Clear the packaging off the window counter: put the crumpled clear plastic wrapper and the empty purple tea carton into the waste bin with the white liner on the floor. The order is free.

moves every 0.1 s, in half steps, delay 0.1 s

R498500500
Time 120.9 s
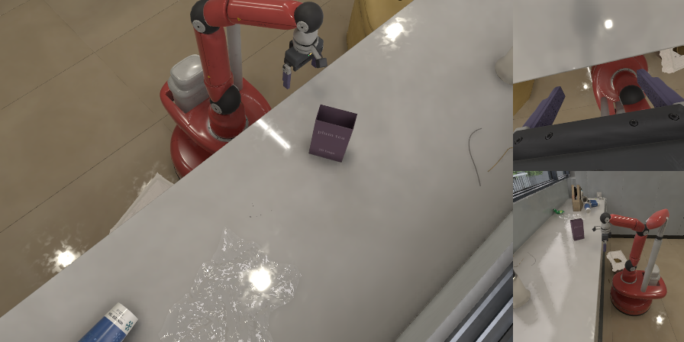C563 R535771469500600500426500433110e464747506

R498494500
R500482498e500484500
R500466498e500466500
R498454500e500456500
R498446500e504456497
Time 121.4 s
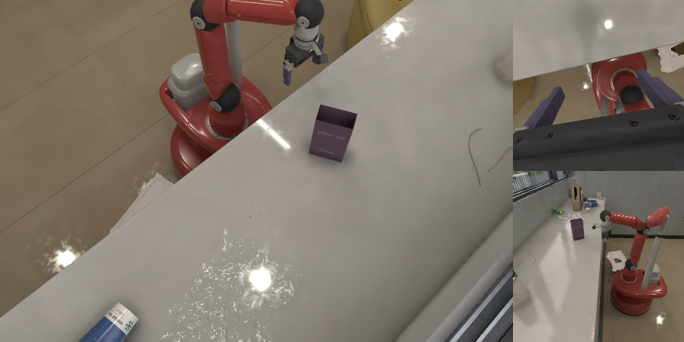C563 R535765469500600500426500433110e465741506

R498450500e502456498
R498456498e500456500
R498456498e500456500
R500454498e502456500
R500456500e500456500
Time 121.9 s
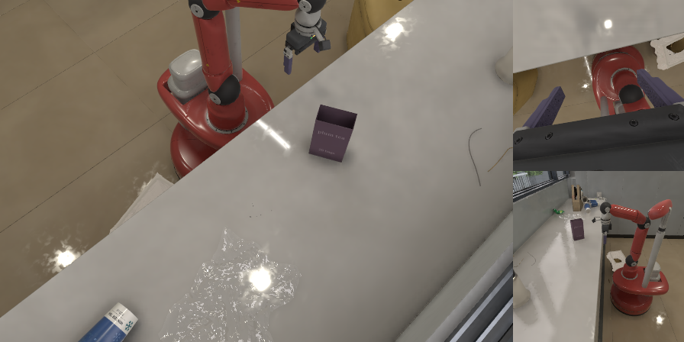C563 R535752469499600500426500433110e465729506

R498464500e496458503
R498478498e494466503
hold
hold
R498498500
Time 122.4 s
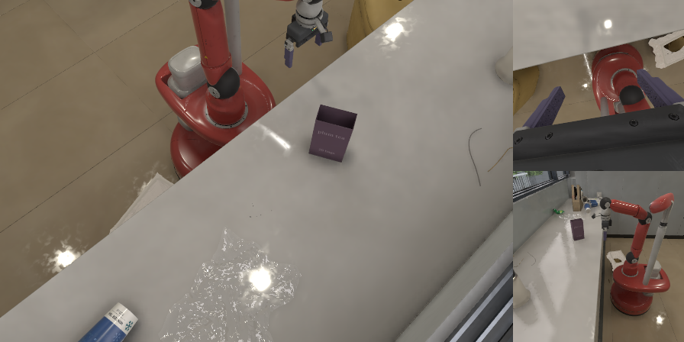C563 R535747469499600500426499433110e464722506

hold
hold
R494496487500498498500
R487490472497494496493
R476484451495488493500
R469478434494484491490
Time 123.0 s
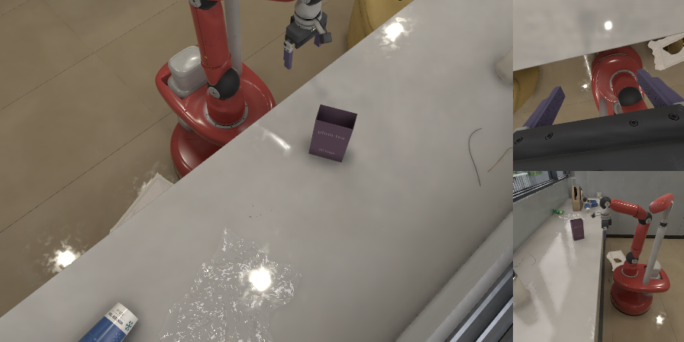C563 R534746467501600499427500431106e464723506

R460474417492482489500
R459472407490480487493
R457470406490478487500
R456468404490478487493
R456468404490478487500
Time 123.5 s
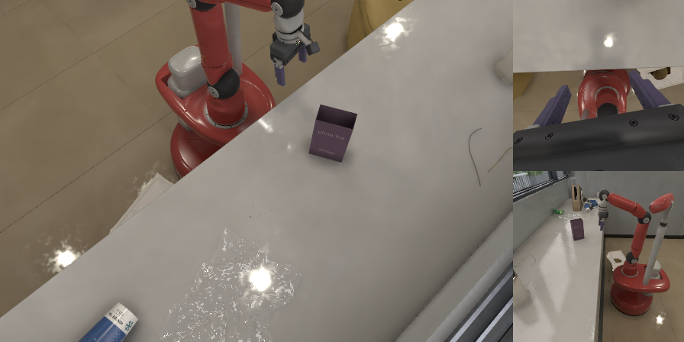C563 R524739443513599493442502418082e465722503

R460470403490476487493
R480472402490474485500
R505474404490474485500
R534482424492480487500
R554490447494484491500
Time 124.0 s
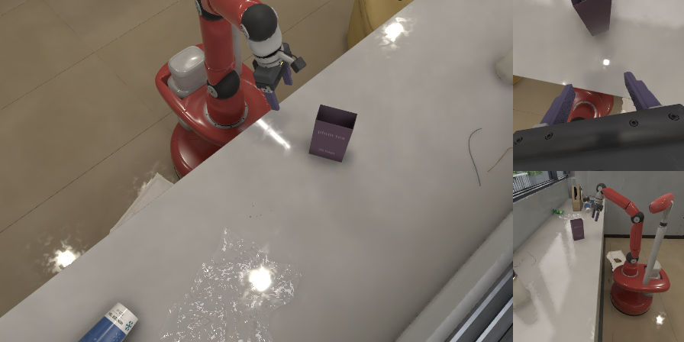C563 R519731417528596490462501407075e477723489

R552494469495490493500
R534496484497494496500
R515498496
R504500499500500498500
hold
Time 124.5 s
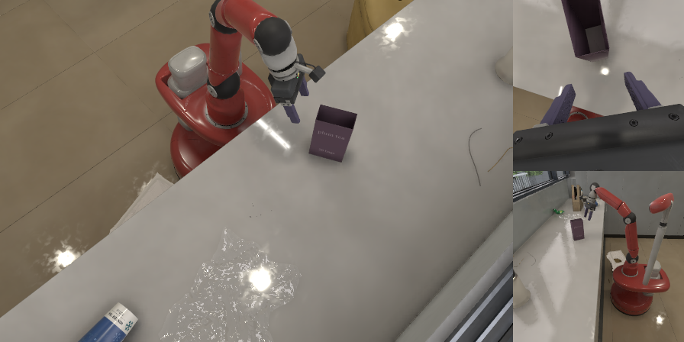C563 R529730411532594490469500405075e482724484

hold
hold
hold
R498498500
hold
R496498501
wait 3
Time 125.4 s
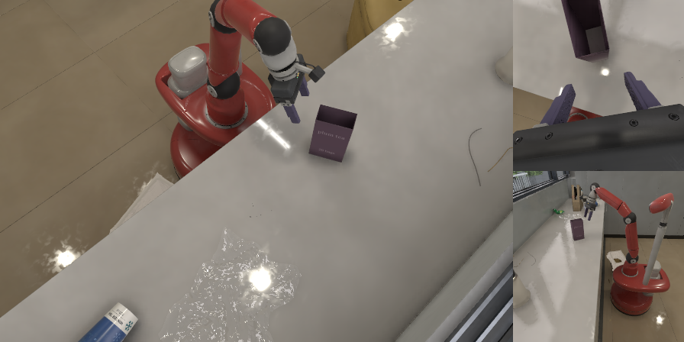C563 R529730411533594489469500405075e482724484

R508502497
R519506493500500500497
R536512486
R548516482
R555518479500502500496
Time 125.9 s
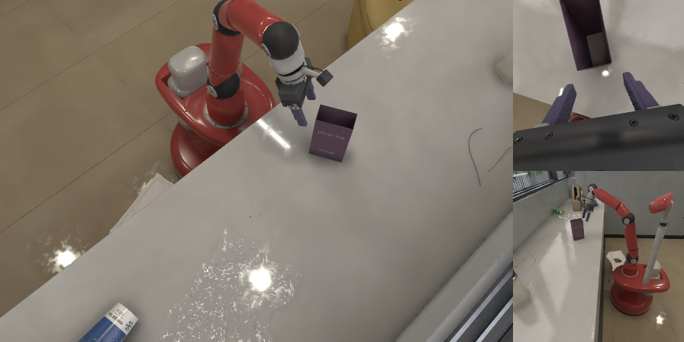C563 R535732409533594490469500405072e484724482

R557516479
R554510481500500500497
R546508483
R534504486500500498497
R523502492
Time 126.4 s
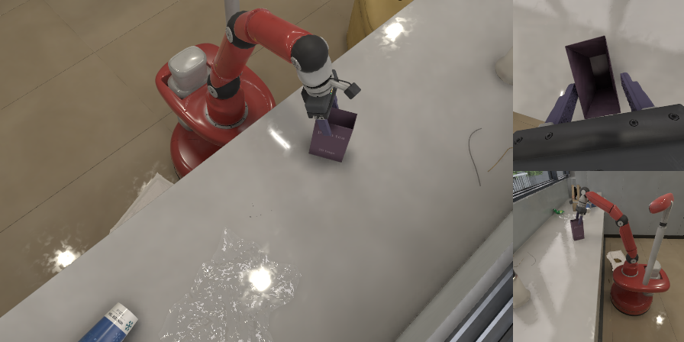C563 R549736404532594490468500405062e493728474

R510500496
R502498500
hold
R498498500500500500497
hold
